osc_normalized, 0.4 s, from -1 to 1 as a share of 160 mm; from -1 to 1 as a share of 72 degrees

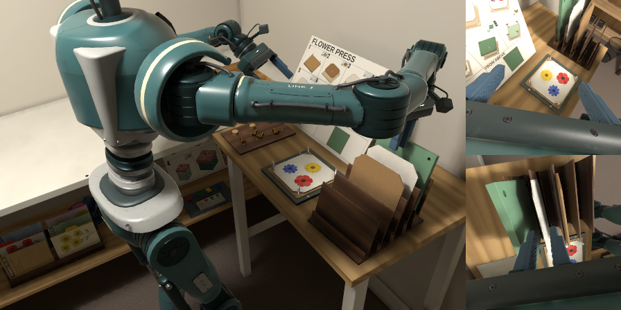R 491 -382 215, -22 1 -98, -97 10 22, 20. L 460 -8 257, 25 -74 -62, -95 -32 -1, 110. Base. Camera -261 -784 793, 45 66 -60, 78 -61 -9

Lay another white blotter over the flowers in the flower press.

[-0.006, 0.006, -0.036, 0.002, 0.004, 0.000, 0.64, 0.005, 0.002, 0.011, -0.002, -0.001, -0.001, -1.00, 0.000, 0.000, 0.000]
